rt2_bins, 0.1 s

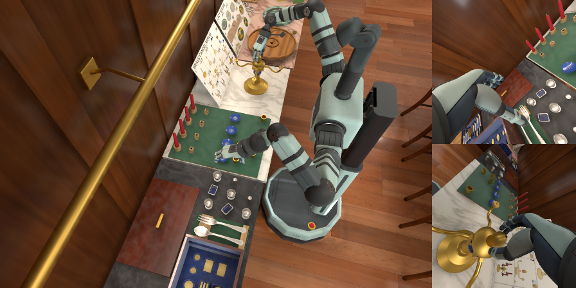R 453 -394 226, 1 -1 -100, 38 92 0, 41, tips 13 12 105, 20 66 105, 5 66 105, -8 33 55. L 424 368 355, 0 0 -100, -100 -1 0, 81, tips 13 10 103, 18 -89 104, 3 -89 105, -11 -90 102. Base. Camera 296 947 1344, 17 -53 -83, -96 -27 -2

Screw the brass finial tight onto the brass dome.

0 128 128 128 128 127 170 125 128 128 128 128 128 128 128 128 128 128 128 128 128 128 128 128 128 128 0 128 128 128 128 128 128 128 128 128 128 128 128 128 128 128
